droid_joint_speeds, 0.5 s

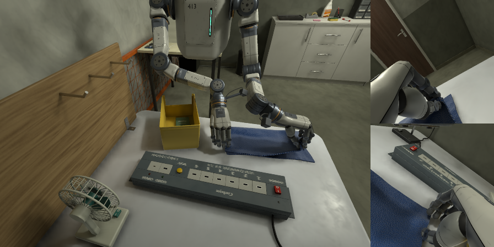R joints 42 -6 -92 71 -8 -64 93, 420 177 749, 20 17 -96, 96 15 23, 24, tips 15 27 124, 21 67 125, 4 66 125, -12 67 122, -28 69 109. L joints 6 14 1 86 -50 -83 92, 409 444 784, 13 45 -88, 1 -89 -45, 2, tips 13 -35 126, 21 -51 126, 4 -52 127, -13 -47 122, -27 -49 109. Torso joints 573. Camera 959 167 1259, -75 -22 -62, -25 97 -3

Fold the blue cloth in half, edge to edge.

[0.00, 0.00, 0.00, 0.00, 0.00, 0.00, 0.00, 0.74, 0.000, 0.000, 0.000, 0.000, 0.000, 0.000, 0.000, 0.000, 0.000, 0.000, 0.000, 0.000, 0.000, 0.000, 0.000, 0.00, -0.01, -0.03, -0.01, -0.08, -0.01, 0.06, 1.00, 0.000, 0.000, 0.000, 0.000, 0.000, 0.000, 0.000, 0.000, 0.000, 0.000, 0.000, 0.000, 0.000, 0.000, 0.000, 0.000]
